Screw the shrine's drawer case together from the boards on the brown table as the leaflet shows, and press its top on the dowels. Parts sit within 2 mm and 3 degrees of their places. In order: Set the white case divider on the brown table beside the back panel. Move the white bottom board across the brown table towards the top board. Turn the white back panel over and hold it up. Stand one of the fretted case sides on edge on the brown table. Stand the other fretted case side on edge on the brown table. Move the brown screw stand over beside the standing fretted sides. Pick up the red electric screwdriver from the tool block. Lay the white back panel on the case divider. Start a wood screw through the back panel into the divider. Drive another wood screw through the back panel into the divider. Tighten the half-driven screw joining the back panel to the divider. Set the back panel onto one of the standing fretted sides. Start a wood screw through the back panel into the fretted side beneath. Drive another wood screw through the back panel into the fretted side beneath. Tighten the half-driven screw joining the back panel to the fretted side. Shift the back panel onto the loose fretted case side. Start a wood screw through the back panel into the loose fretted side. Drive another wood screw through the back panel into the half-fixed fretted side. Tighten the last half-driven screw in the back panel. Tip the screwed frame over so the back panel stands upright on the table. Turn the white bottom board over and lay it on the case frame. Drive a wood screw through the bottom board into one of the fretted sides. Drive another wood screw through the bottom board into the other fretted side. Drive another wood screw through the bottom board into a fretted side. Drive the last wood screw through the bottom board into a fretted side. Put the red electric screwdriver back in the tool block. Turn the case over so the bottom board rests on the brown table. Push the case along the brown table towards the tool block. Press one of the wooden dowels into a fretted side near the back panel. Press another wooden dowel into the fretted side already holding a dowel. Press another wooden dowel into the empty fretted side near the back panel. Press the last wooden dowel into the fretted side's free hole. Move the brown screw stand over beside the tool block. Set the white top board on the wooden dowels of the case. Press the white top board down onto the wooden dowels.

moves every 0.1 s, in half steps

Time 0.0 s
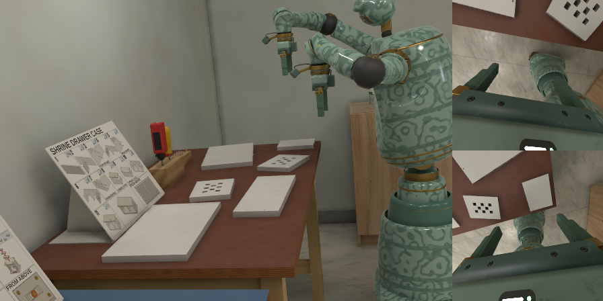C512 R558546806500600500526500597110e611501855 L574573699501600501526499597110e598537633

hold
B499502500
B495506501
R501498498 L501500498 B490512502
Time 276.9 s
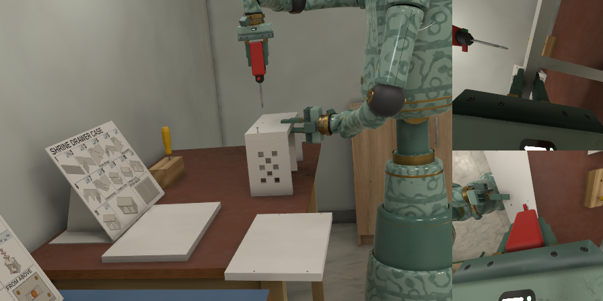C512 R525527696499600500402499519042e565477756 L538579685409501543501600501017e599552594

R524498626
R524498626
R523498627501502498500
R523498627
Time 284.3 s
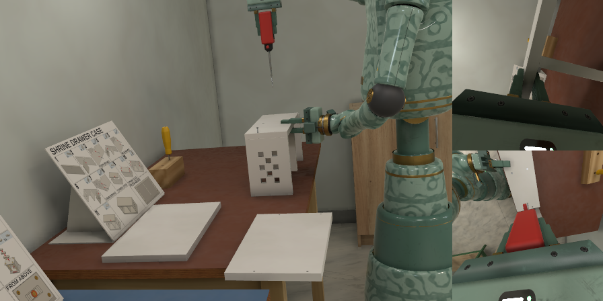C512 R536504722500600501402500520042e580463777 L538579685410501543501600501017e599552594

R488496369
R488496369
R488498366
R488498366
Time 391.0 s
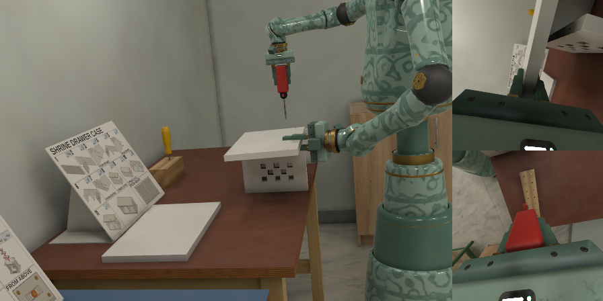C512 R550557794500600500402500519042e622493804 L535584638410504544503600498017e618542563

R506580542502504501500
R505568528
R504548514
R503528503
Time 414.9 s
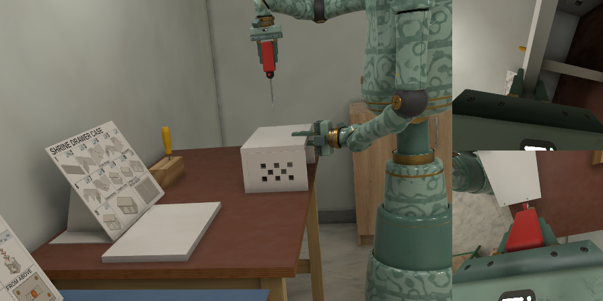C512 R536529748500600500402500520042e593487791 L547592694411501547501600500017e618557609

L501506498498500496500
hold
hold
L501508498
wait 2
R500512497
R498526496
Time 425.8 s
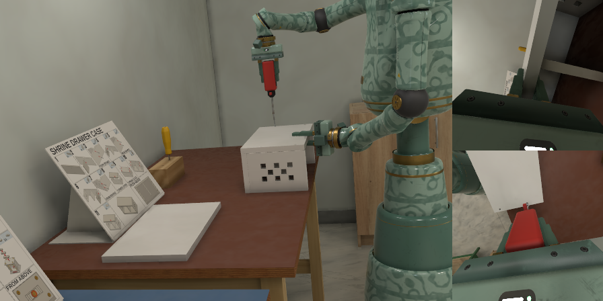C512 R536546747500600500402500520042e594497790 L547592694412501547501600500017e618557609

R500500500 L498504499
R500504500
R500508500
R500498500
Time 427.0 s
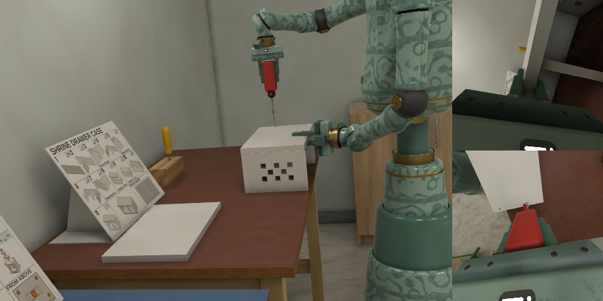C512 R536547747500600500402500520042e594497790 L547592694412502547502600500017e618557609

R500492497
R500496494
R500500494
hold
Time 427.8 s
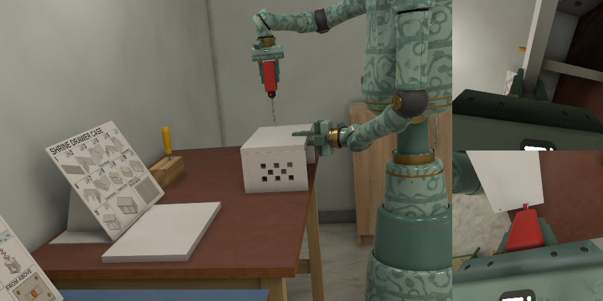C512 R536547746500600500402500520042e593497790 L547592694412502547502600500017e618557609

R500498500
hold
hold
hold
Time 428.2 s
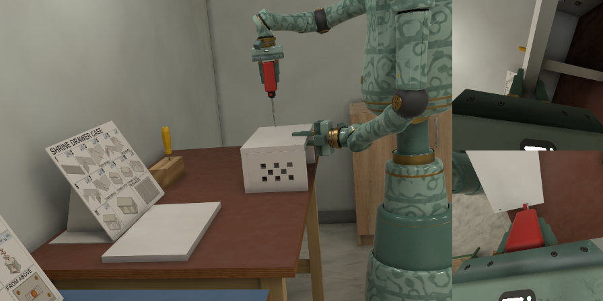C512 R536547746500600500402500520042e594497790 L547592694412502547502600500017e618557609

hold
hold
hold
R500496500
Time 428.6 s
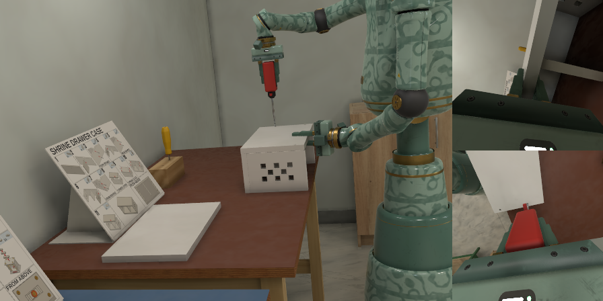C512 R536547746500600500402500520042e594497790 L547592694412502547502600500017e618557609

R500492500
R500492500
hold
R503498500
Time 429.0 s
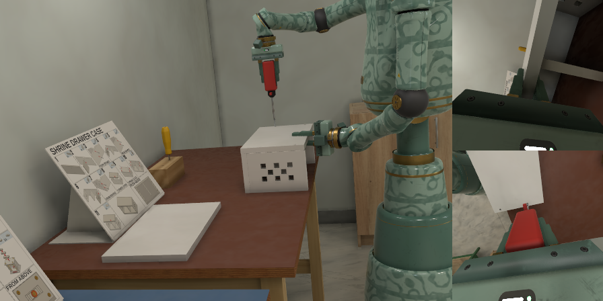C512 R536546746500600500402500520042e593497790 L547592694412502547502600500017e618557609

hold
R500500500
R500504500
R500508500
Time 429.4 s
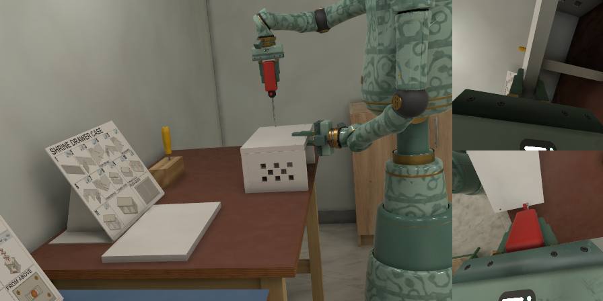C512 R536547746500600500402500520042e594497790 L547592694412502547502600500017e618557609

R500508500
R500498500
hold
hold
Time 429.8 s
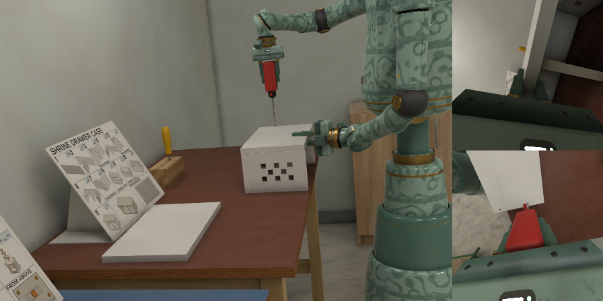C512 R536547746500600500402500520042e594497790 L547592694412501547501600500017e618557609

hold
hold
hold
hold
R500494500
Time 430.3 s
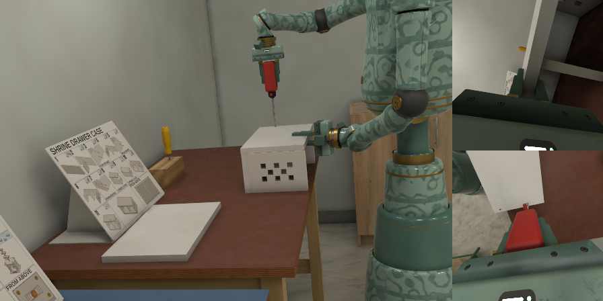C512 R536547746500600500402500520042e594497790 L547592694412502547502600500017e618557609

R498492499
R497494500
R497496500
R497498500
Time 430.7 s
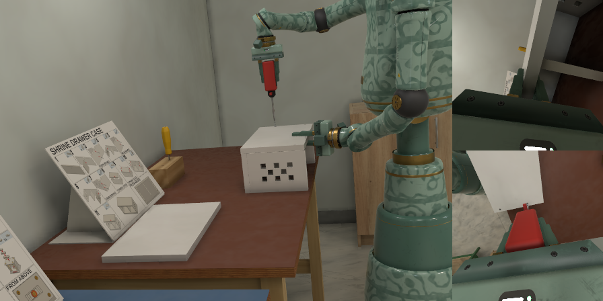C512 R536546746500600500402500520042e593497790 L547592694412502547502600500017e618557609

hold
R500502500
R500506500
R500508500
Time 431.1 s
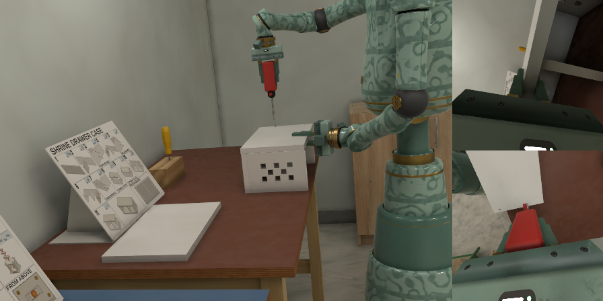C512 R536547747501600500402501520042e593497790 L547592694412502547502600500017e618557609

R500508500
R500498500
hold
hold
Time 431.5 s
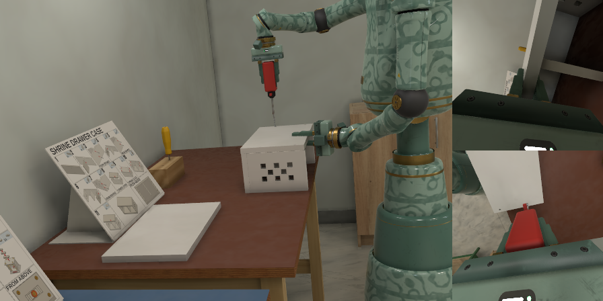C512 R536547746500600500402500520042e593497790 L547592694412502547502600500017e618557609

hold
hold
hold
R498496499
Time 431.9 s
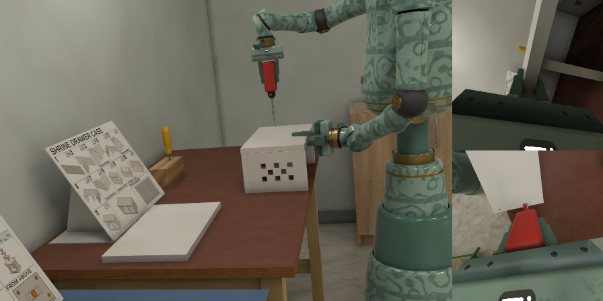C512 R536547747500600500402500520042e593497790 L547592694412502547502600500017e618557609

R500494500
R500492500
R502494501
R502496501
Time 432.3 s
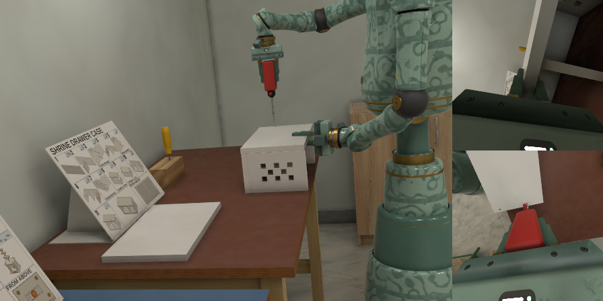C512 R536546747500600500402500520042e593497790 L547592694412502547502600500017e618557609

hold
R500500500
R500504500
R500506500
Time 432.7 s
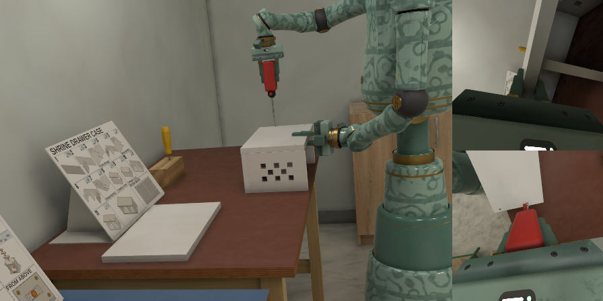C512 R536547747500600500402500520042e594497790 L547592694412501547501600500017e618557609

R500506500
R500498500
hold
hold
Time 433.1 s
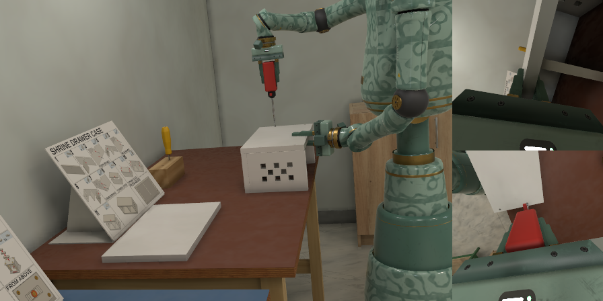C512 R536547747500600500402500520042e594497790 L547592694412502547502600500017e618557609

hold
hold
hold
R500500500
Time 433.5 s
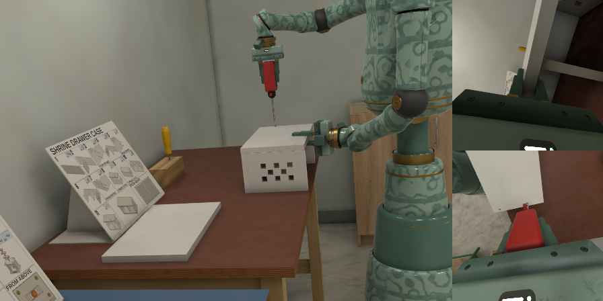C512 R536547747500600500402500520042e594497790 L547592694412502547502600500017e618557609

R500504500
R500512500
R500516500
R500522500
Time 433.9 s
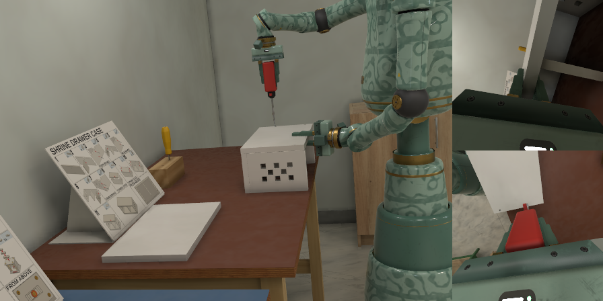C512 R536547746500600499402500520042e594497790 L547592694412502547502600500017e618557609

R500524503
L500506500
R502526504
R502526504
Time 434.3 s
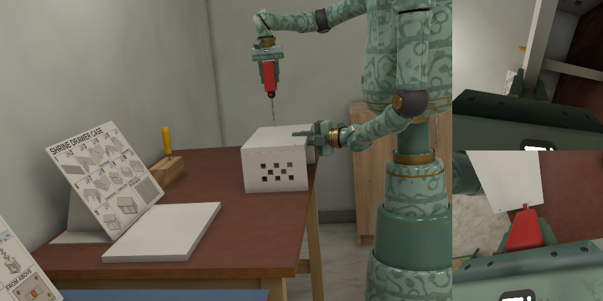C512 R536547746500600499402500520042e594497790 L547592694411502546502600500017e618557609

hold
L499506502
R502528504
hold
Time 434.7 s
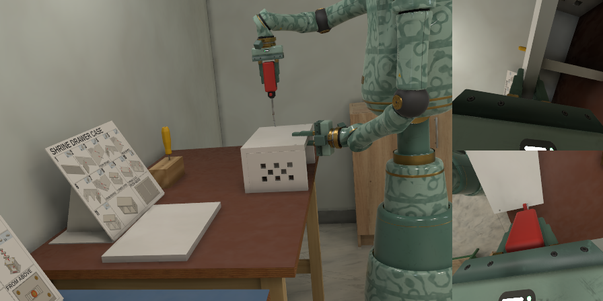C512 R536547746499600499402500520042e594497790 L547592694411502547502600500017e618557609

hold
hold
hold
R503528503
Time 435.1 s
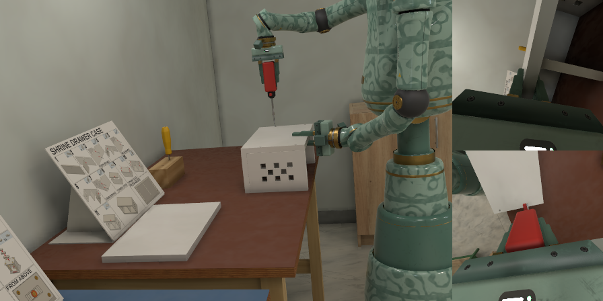C512 R536547746500600499402500520042e594497790 L548592694411502546502600500017e618557609

R504526498
L499504502
hold
R502524501
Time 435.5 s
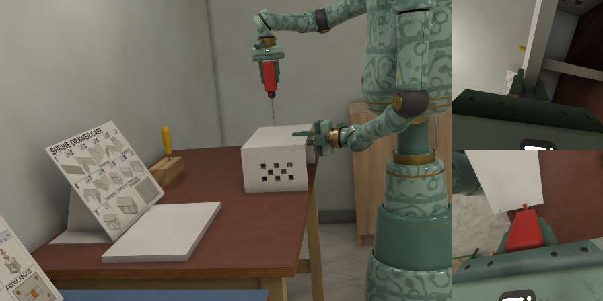C512 R536547746499600500402499520042e594497790 L548592694411502546502600500017e619557609

R499524502
R495526503
R495526506 L497506503
R498524506
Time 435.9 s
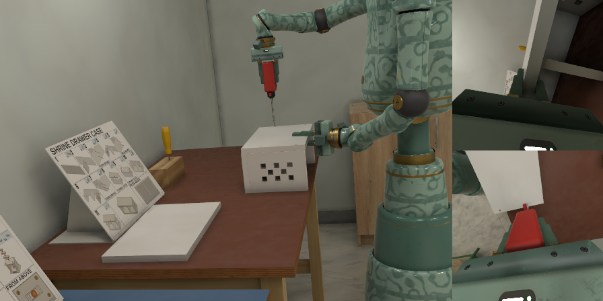C512 R535547746500600499402500520042e593497789 L548592694411502546502600500017e619557609

R498524509
R498524509
hold
hold
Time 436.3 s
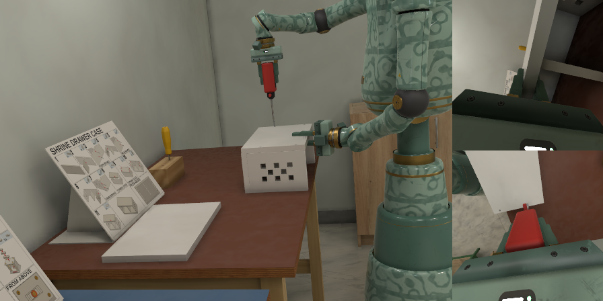C512 R535548747500600499402501520042e593498789 L547592694411501546501600500017e619557610

hold
hold
R499520502 L499504502
R500524503
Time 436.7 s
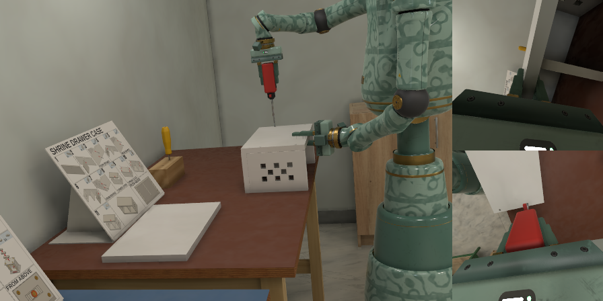C512 R535548747501600499402502520042e593498789 L547592694411502546502600500017e619557609

R502528501
R502528501
R502530501 L499506502
R503530503
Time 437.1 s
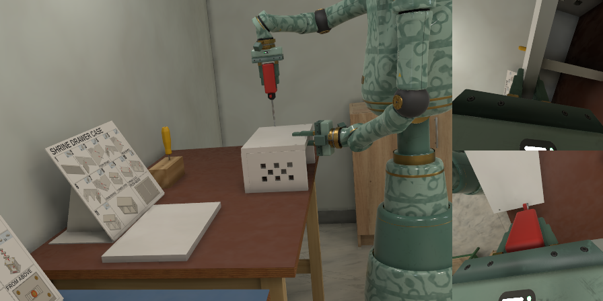C512 R536549746501600500402501520042e593498789 L548592694411502546502600500017e619557609

R503530503
R500532503
hold
hold
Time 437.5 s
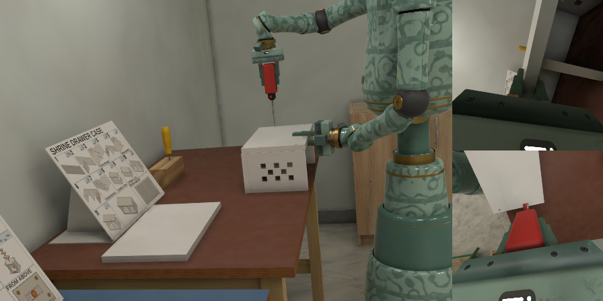C512 R536549746500600500402500520042e594498789 L548592694411502546502600500017e619557609

R502532501
hold
L496506502
R500530503
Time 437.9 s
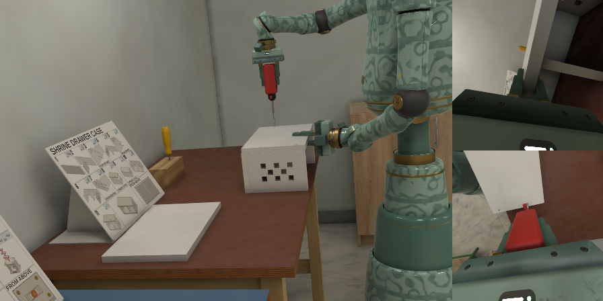C512 R536549746500600500402500519042e594498789 L548592694411501546501600500017e619557609

hold
hold
hold
R500528503
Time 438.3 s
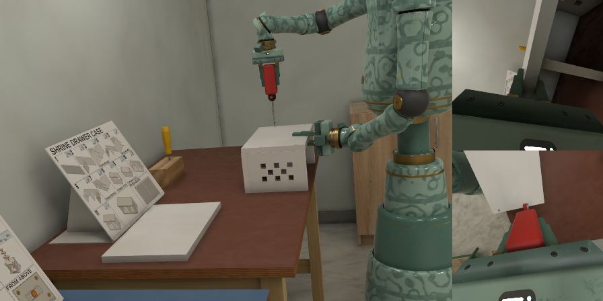C512 R536550746500600500402500519042e594499789 L548592694411502546502600500017e619557609

R500528503
R502530501
R503532503
hold
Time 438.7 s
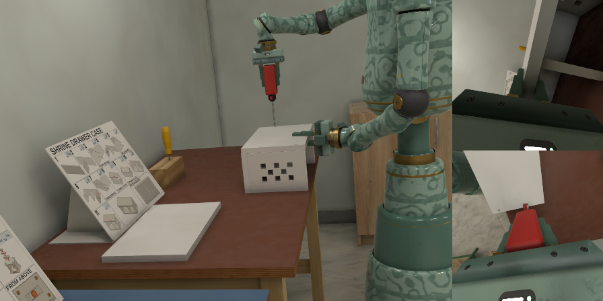C512 R536550746500600500402500519042e594499789 L548592694411502546502600500017e619557609

hold
R503532503
hold
R503532503
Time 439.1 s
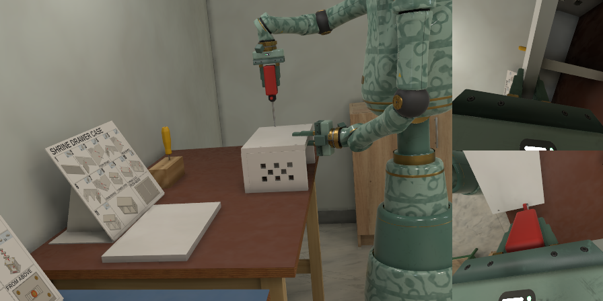C512 R536550746499600500402499519042e594499790 L548592694411501546502600500017e619557609

R500532503
R500532503
hold
R503532503
